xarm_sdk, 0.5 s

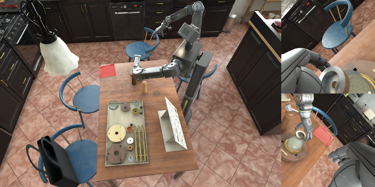R 462 -261 393, 0 0 -100, 71 71 0, 81, tips 13 -10 103, 18 89 104, 3 90 105, -11 90 102, -24 88 86. L 559 13 154, 0 1 -100, -62 78 1, 67, tips 13 1 105, 20 -79 105, 6 -79 105, -9 -34 53, -19 -33 48. Base. Camera -218 1164 1516, 31 -49 -81, -84 -54 0
right.set_servo_cartesian([462.3, -260.6, 392.7, 180.0, 0.0, 134.9])
right.set_gripper_position(850)
right.move_thumb(12.5, -10.4, 103.3)
right.move_index(17.7, 89.0, 104.3)
right.move_middle(3.3, 89.6, 105.3)
right.move_ring(-10.5, 89.9, 102.2)
right.move_little(-23.7, 87.9, 85.7)
left.set_servo_cartesian([559.0, 13.1, 154.4, 179.6, 0.6, -141.5])
left.set_gripper_position(707)
left.move_thumb(12.7, 0.7, 104.5)
left.move_index(19.5, -78.6, 105.3)
left.move_middle(5.9, -79.2, 104.9)
left.move_ring(-8.7, -33.9, 52.8)
left.move_little(-18.6, -33.0, 47.8)
base.move(0.0, 0.0, 0.0)

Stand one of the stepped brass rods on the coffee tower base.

right.set_servo_cartesian([462.4, -260.7, 392.7, 180.0, 0.1, 134.9])
left.set_servo_cartesian([558.5, 14.3, 179.9, 179.9, 0.5, -141.7])
left.set_gripper_position(705)
left.move_thumb(12.7, 1.0, 104.5)
left.move_index(19.4, -78.6, 105.3)
left.move_middle(5.8, -79.4, 104.9)
left.move_ring(-8.7, -34.2, 55.2)
left.move_little(-18.1, -33.1, 49.6)
base.move(0.0, -0.2, 0.0)
